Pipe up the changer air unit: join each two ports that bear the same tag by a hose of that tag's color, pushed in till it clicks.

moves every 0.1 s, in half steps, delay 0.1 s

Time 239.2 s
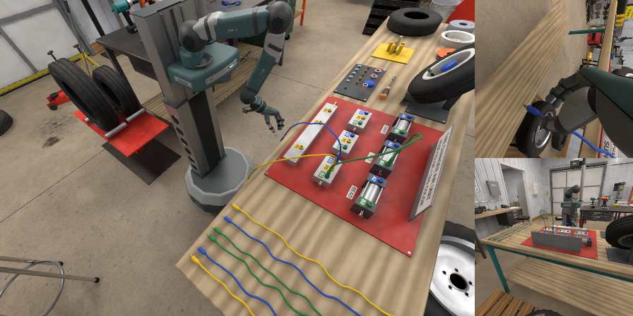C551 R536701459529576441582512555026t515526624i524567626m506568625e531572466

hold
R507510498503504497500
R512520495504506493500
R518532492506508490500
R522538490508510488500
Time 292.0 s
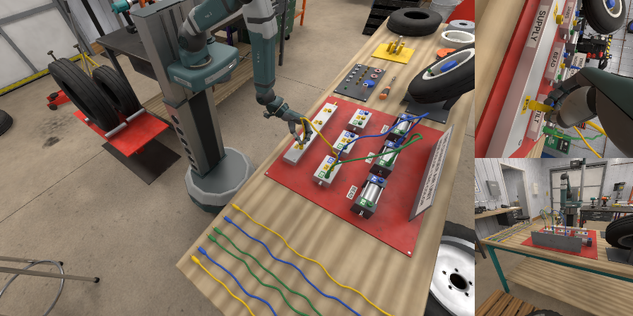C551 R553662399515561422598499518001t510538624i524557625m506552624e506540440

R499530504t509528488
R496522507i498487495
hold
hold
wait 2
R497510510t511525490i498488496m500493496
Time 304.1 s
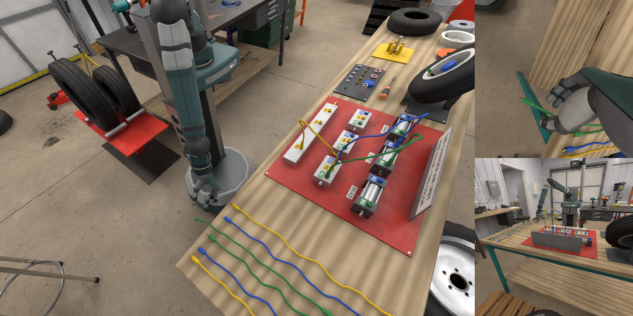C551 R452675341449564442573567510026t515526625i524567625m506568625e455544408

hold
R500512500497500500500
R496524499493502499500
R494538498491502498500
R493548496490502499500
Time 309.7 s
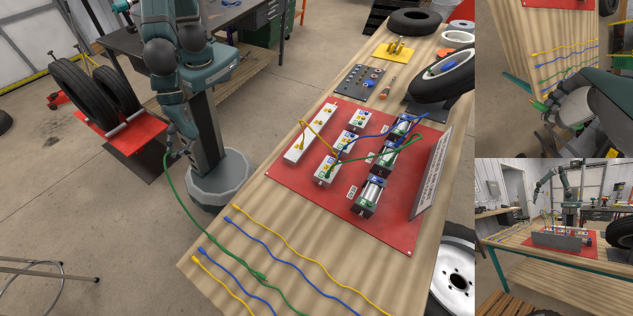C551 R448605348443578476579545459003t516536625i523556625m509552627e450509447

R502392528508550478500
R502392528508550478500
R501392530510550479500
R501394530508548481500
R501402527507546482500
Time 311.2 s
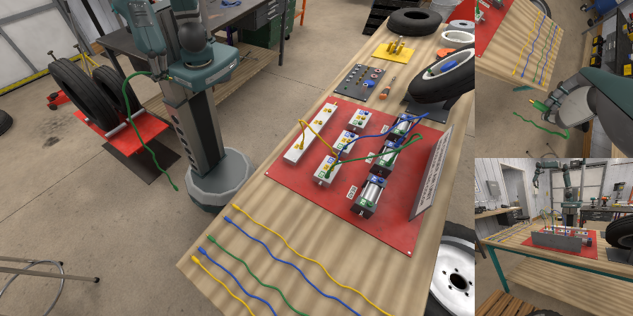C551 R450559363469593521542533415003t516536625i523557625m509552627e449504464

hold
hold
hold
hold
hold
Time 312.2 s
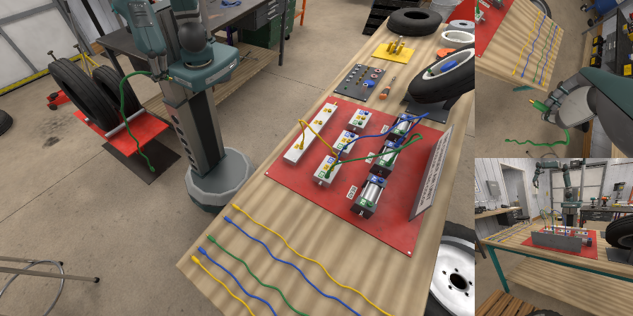C551 R450559363469593521542533415003t515536625i523557625m509552627e449504464

hold
hold
hold
R514510517501502498500
R528524538500502497500
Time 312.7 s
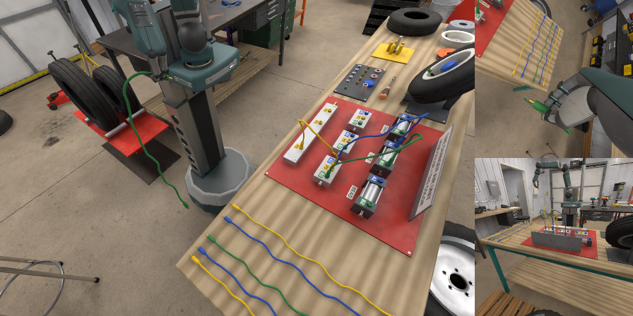C551 R450559363469593521542533415003t515536625i523557625m509552627e449504464

R547534559498502496500
R558542574500500494500
R564548579502500494500
R566548577502498494500
R567548576502498494500
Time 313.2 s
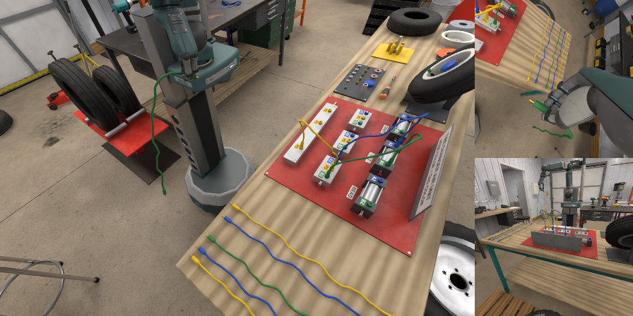C551 R464570381474594522543531415003t515536625i523557625m509552627e449502478

R568548577504496493500
R570548578505494494500
R570548578507492495500
R570548578507492495500
R570548578508490497500
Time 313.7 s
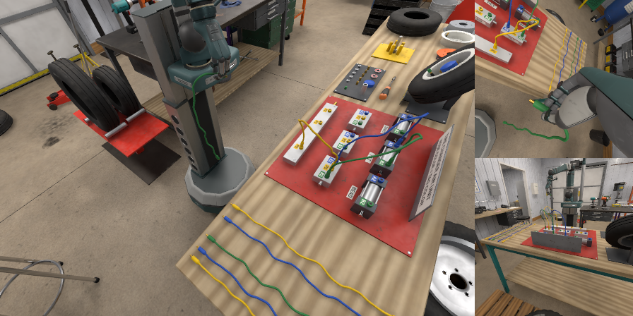C551 R480583401477594524549532419003t515536625i523557625m509552627e446502490

R571548577508488497500
R573548578505486497500
R573548581505486497500
R572548582504484495500
R573548581502482494500
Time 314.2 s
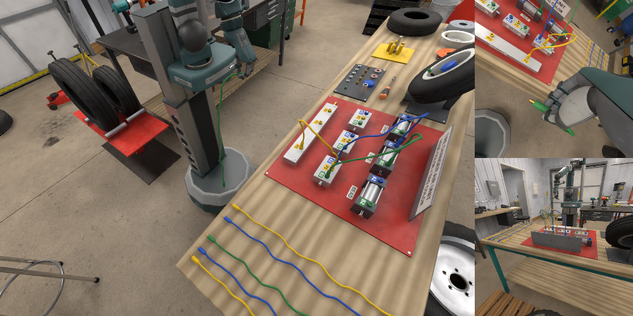C551 R497595421477594526559535427003t515536625i523557625m509552627e441503492

R574548579501480493500
R582546573497474492500
R590542561493468489500
R602536537485458487500
R609530514479452485500
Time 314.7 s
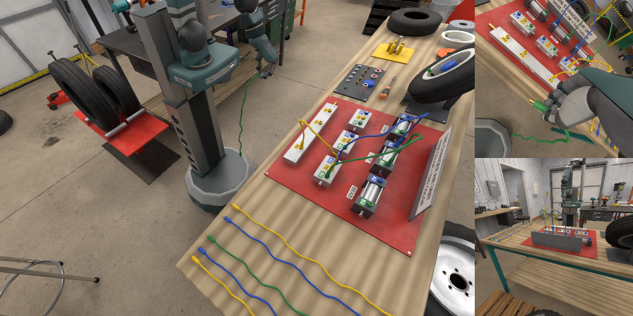C551 R517608437478596518577529443003t516536624i523557625m509552627e442502486

R608518487470448485500
R604508465465448486500
R598504450461448487500
R593502443458450490500
R593502440457452492500
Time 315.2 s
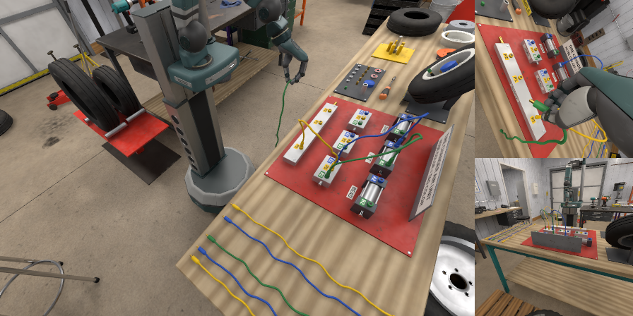C551 R544611429488598481598508479003t516536624i523557625m509552627e459502476

R592506439454454492500
R589516439453456494500
R589526439453460494500
R586540442454464495500
R582554447459468496500
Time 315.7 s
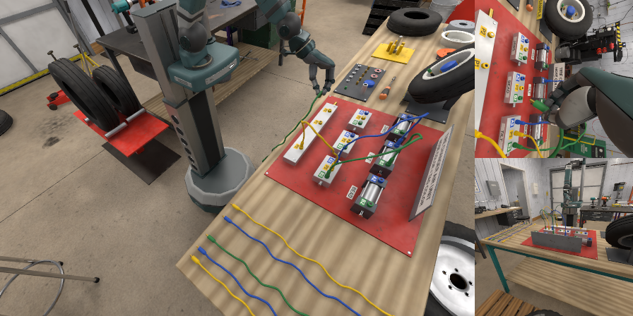C551 R567615412507582444599502516003t515536624i523557625m509552627e477508466

R576568452460474497500
R570578455463478497500
R568584458466480497500
R565586461470482498500
R551584468476488498500
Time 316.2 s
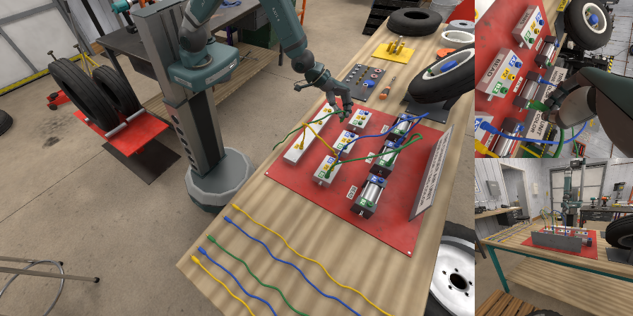C551 R587633400523560424593509535003t515536624i523557625m509552627e499524454

R536578476483492498500
R521568484490496499500
R513558490494498500500
R507542495t502525490i499490496m496486492
R505528497t502520493i499492498m497488494
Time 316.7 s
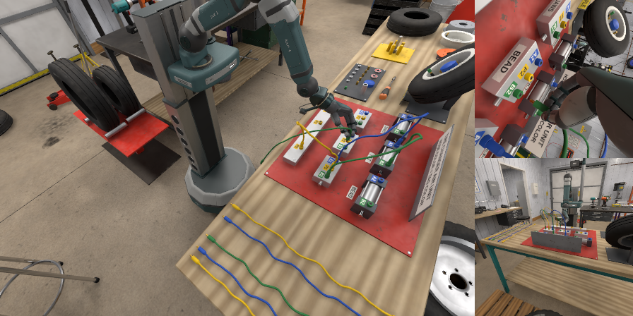C551 R594651395527552419591513539003t515536625i523557625m509552627e512541447

R503514500t502522492i499491497m496487493
Rt501521493i498492498m496488494
Ri498491497
Rt502521492
hold
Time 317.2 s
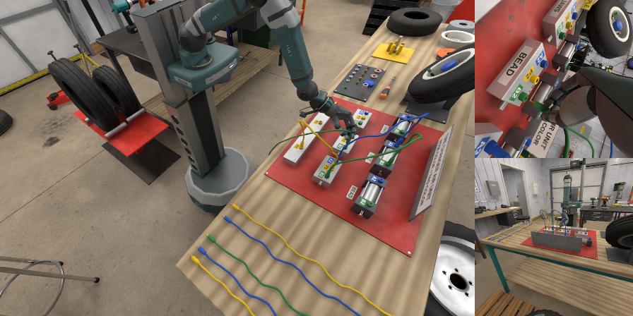C551 R595654395528552419591513539003t514536625i523557625m506552627e514545447

hold
hold
hold
hold
hold
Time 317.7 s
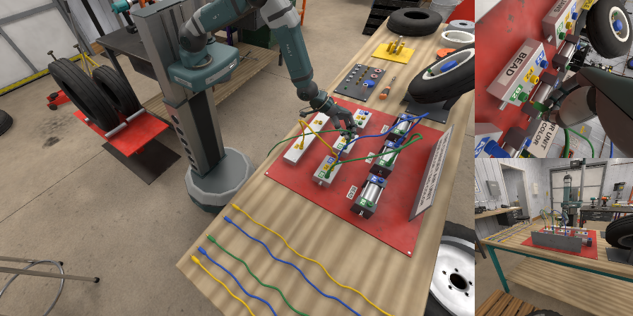C551 R595653395528552419591513539003t514536625i523557625m506552627e514545447

hold
hold
R500506500503502503500
R500510503507502504500
R500510503
R500508500
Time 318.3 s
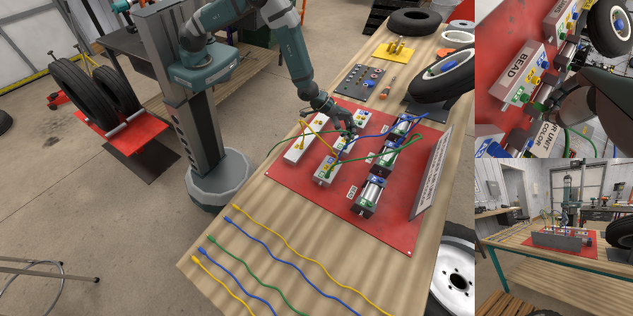C551 R595655395526554420591513539003t514536625i523557625m506552627e514545447

R500510500
R500512500
hold
hold
hold
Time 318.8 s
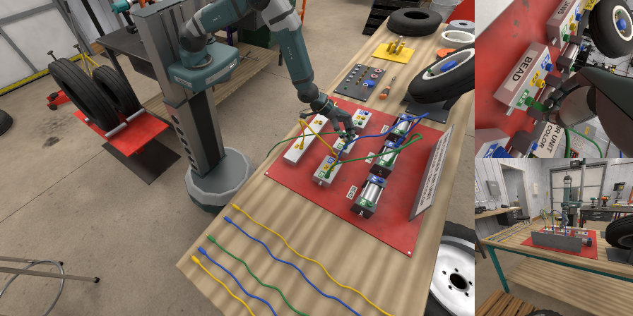C551 R595657395526555420591513539003t514536625i523557625m506552627e515547446

hold
R500504500t503522492m499487493
R500510500
R500518500
R498522499
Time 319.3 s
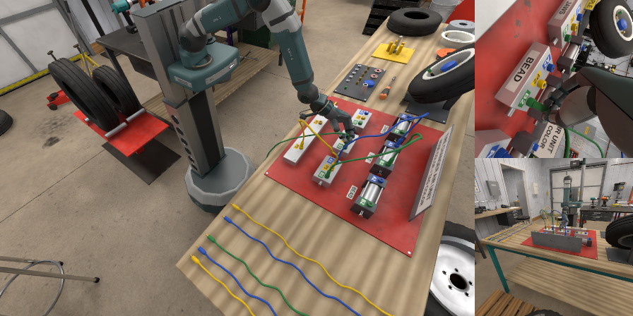C551 R595658395526554420591513539003t515536625i523556625m509552627e515547446

R496528502t503526490i498489496m496485492
R497534500t503528488i498488495
R497534500t504531487i498487495m497484491
R497534500
Rm500484491
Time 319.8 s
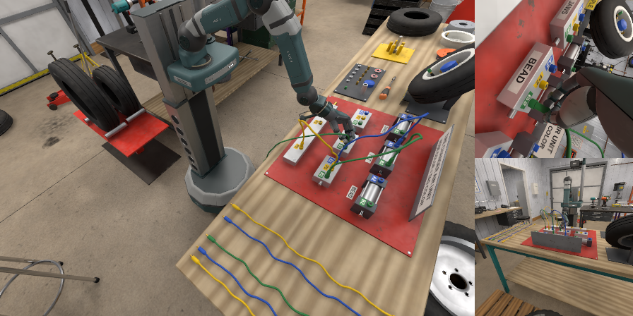C551 R595659395527553420592512539002t512535625i524555625m505550626e516550445

hold
hold
R497518500t506530488i497489496m499485492
R497504500t506528489i498490496m499486492
R497498500t505527489
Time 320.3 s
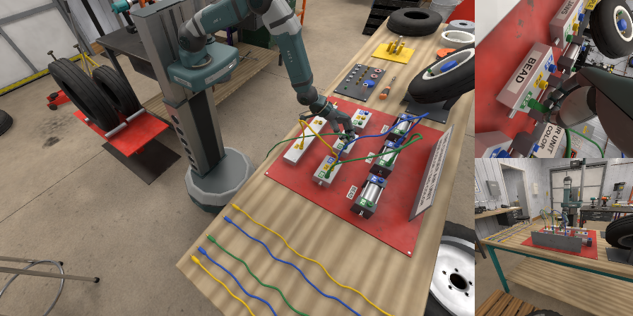C551 R595659395527554420591512539002t513535625i523555625m506550626e516549445

R497496500i498490496
R497496500t505526490m498486493
R497496500
hold
hold
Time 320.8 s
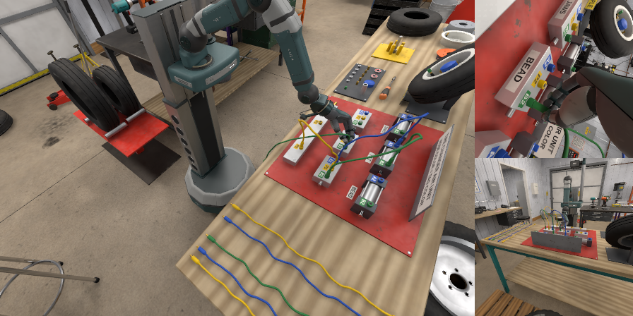C551 R595658395526555420591513539003t515536625i524556625m509551627e515548446

hold
Rt503525490i498490496m496486492
Rt502518493i499495497m497492494
Rt501504497i500503499m498503497
Rt501494499i500508500m500514499
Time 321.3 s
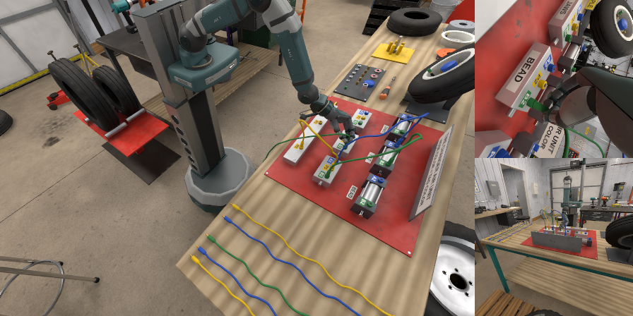C551 R595659395526555420591513538003t514536625i524557625m507552627e515548446

Rt500491500i500508501m499514499
Rt500491500i500507500m499512499
Rt500495500i500503500m500504499
Rt500499500
Rm500499500
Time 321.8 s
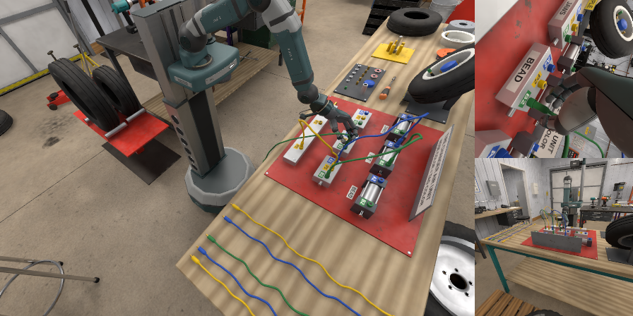C551 R595658395526555420591513539024t515528624i524566625m506567625e515547446

hold
R499498502t500498500i500502500m500502501
R495492512500498500500
R490482523
R479468534500496500500
R466454539
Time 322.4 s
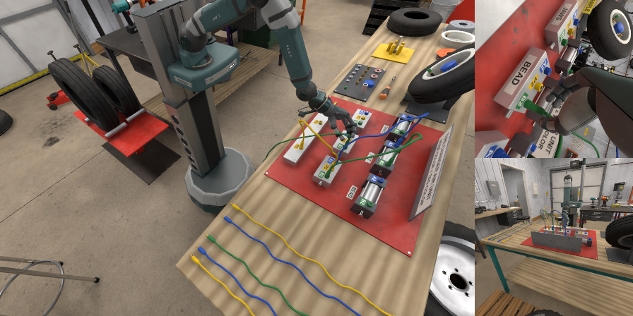C551 R593656399527555421591513540027t515526624i524568625m506568625e514545447

R452438535
R440428527
R430424524500502503500
R424428524503502505500
R419438530508504512500
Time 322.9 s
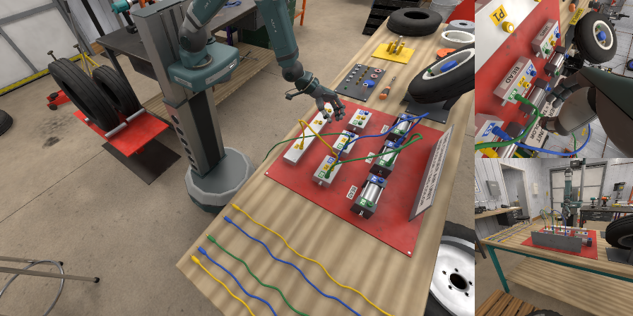C551 R579638407527555421590514541027t515526624i524568625m506568625e503527454

R415452535511504518500
R412466541516504524500
R408480545519504530500
R408494545521504534500
R410510544521504534500
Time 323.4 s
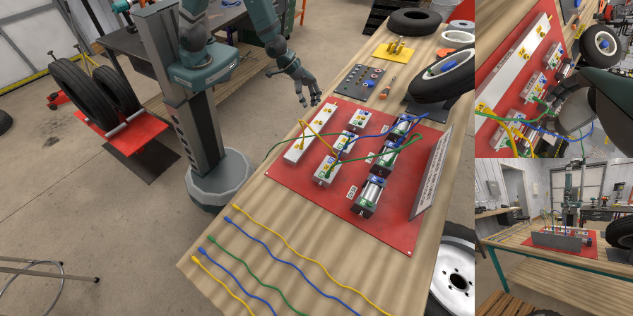C551 R556629419513568428588526541027t515526624i524568625m506568625e483511464

R412528538521506534500
R413542531522508532500
R418558522519510530500
R425570514518512526500
R433578508514512520500
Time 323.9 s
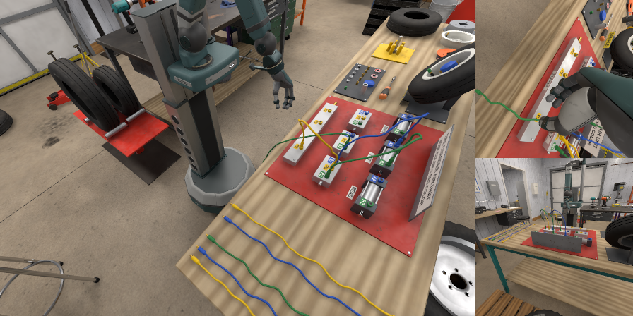C551 R532640428489580442581542541027t515526624i524568625m506568625e477508466

R438584505511510518500
R446590504508510509500
R454592505502510501500
R462590504497508495500
R473588503492504488500
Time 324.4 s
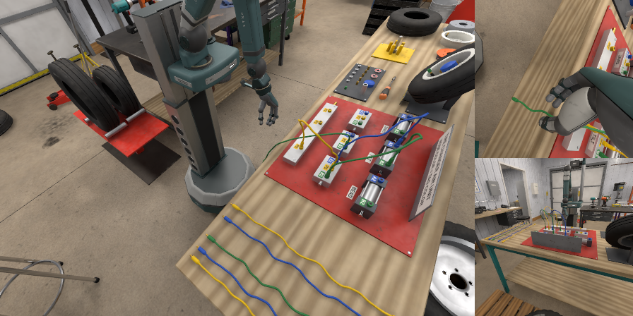C551 R517663430476582449581546536027t515526624i524568625m506568625e490518455

R482586503487502481500
R489586504485502477500
R493588505484502473500
R496588505481500470500
R497582503479498472500
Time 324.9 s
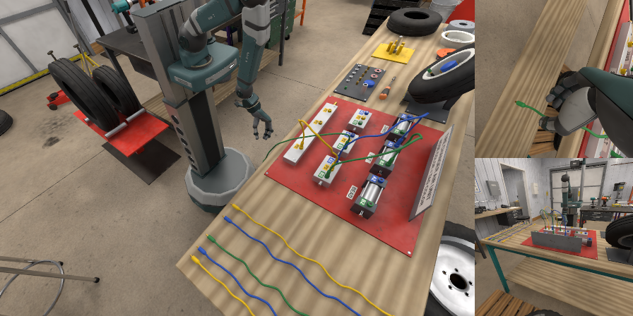C551 R514686430490579440589534529027t515526624i524568625m506568625e509543441

R497572503482498474500
R499554502486500480500
R500536503490500487500
R502518501495500493500
hold
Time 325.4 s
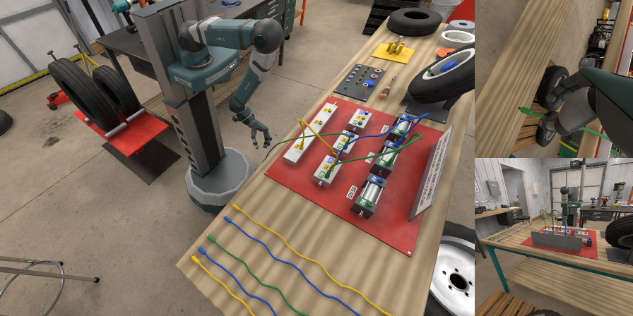C551 R514701430504572430594521526027t515526624i524568625m506568625e518574435

hold
R500500500
R500502500
R503514497497500497500
R505526491495500496500
R506542484491500495500
R507550480490500494500
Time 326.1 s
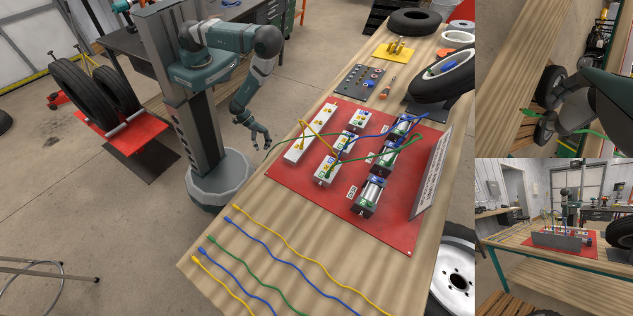C551 R514704429505570429594520526027t515526624i524568625m506568625e519579434

R510548477490500494500
R509538474493502496500
R508522472497504497500
R506510471498506499500
R505502478
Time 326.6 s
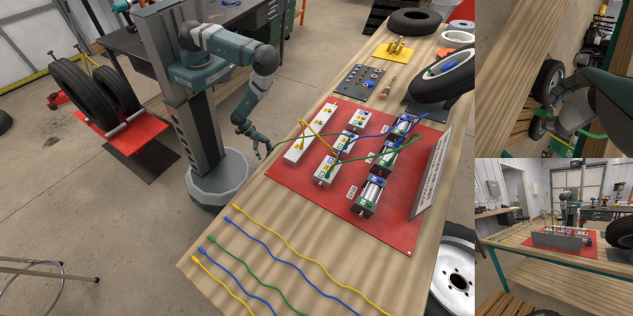C551 R517714423507565424596518523027t515526624i524568625m506568625e517592431

R503502484500504500500
hold
hold
hold
Rt500505500i500496500m500495500
hold
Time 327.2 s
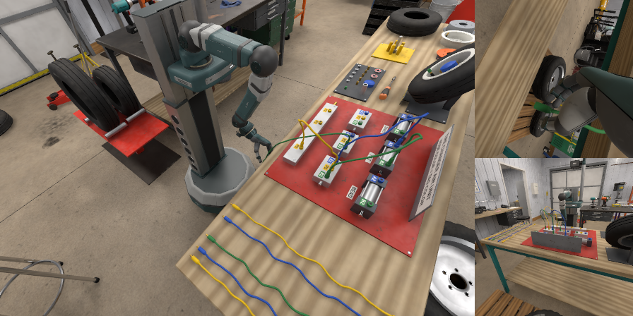C551 R517715419505564424596517521027t515526624i524568625m506568625e515591429

Ri500496500m500494500
Rt500504500i500495500m500494500
Rm500494500
Rt500503500i500495500m500494499
Rt500503500i500495500m500494499
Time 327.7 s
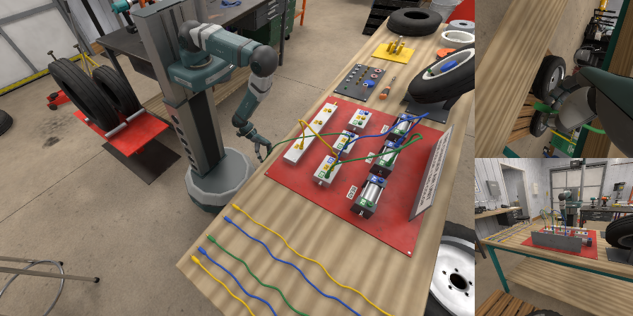C551 R517715419505564424596517521013t515532624i524561625m506559626e516591429

Rt500504500i500495500m500495500
Rt500502500m500496500
Rt500499500i499500500m500495500
Rm500494500
Rm500494500
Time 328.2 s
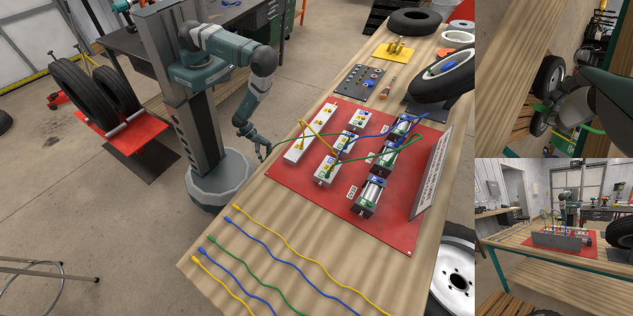C551 R517715419505564424596517521008t515532625i524557626m507553626e516591429

Rt500506499i500497499m500499499
Rt501511497i500495498m499498497
Rm499498497
Rt501510498i499495499m499496498
Rt501511497m500495498
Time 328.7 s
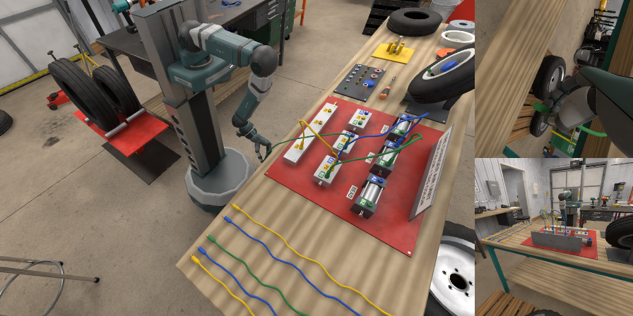C551 R517715419505564424596517521005t515534624i524556625m506551625e516591429

Rt501512496i499494498
Rt501513496i499493498m500494497
Rm499494497
hold
hold
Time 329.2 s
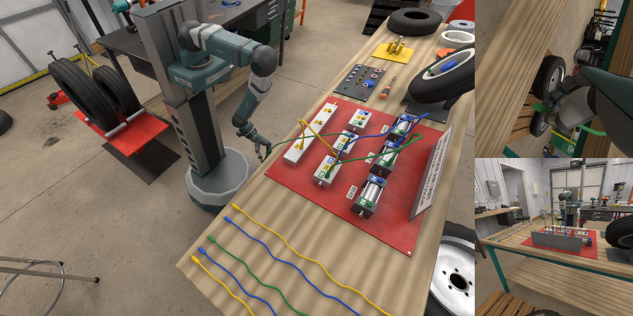C551 R517715419505564424596517521004t515534624i524556626m507551625e516591429

R501474498503500505500t502516495i498493497m499493496
R501444498508500509500i498492497
R501414498513500516500t502517494m499492496
R501394498514500520500
R501384498516500521500
